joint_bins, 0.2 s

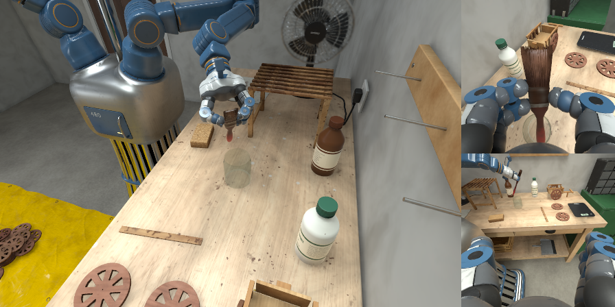R joints 16 24 1 110 52 69 -39, 439 -110 332, 5 93 -37, 100 -8 -6, 115, tips 0 -72 116, 15 70 117, -15 70 117. L joints 130 72 103 134 46 -48 -35, 322 559 246, 72 45 -53, 51 -86 -4, 22, tips 0 24 107, 15 -21 109, -15 -21 109. Torso joints 299. Camera 749 719 559, -69 -26 -68, -32 95 -4

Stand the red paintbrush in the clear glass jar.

128 129 128 129 128 127 126 255 128 128 128 128 128 128 128 128 128 128 153 131 125 111 125 123 16 128 128 128 128 128 128 128 128 128 130
